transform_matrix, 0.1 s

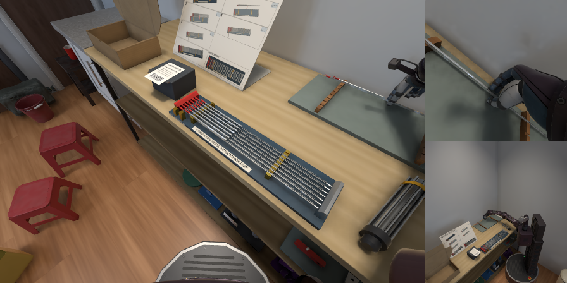R 595 -557 783, 0 0 -100, 72 -70 0, 15, tips 13 26 104, 20 53 105, 5 53 105, -8 34 55, -18 33 50. Base. Head 2 52. Camera 126 0 1146, 62 2 -79, 4 -100 0
matrix: 0.696 0.718 0.001 0.595 0.718 -0.696 -0.001 -0.557 0.000 0.002 -1.000 0.783; gripper: 0.015; thumb: 0.013 0.026 0.104; index: 0.020 0.053 0.105; middle: 0.005 0.053 0.105; ring: -0.008 0.034 0.055; little: -0.018 0.033 0.050
base: 0.000 0.000 0.000
head: 0.035 0.907

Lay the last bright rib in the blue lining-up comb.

matrix: 0.696 0.718 0.001 0.595 0.718 -0.696 -0.002 -0.557 0.000 0.002 -1.000 0.783; gripper: 0.013; thumb: 0.013 0.028 0.104; index: 0.020 0.050 0.105; middle: 0.005 0.051 0.105; little: -0.017 0.033 0.049
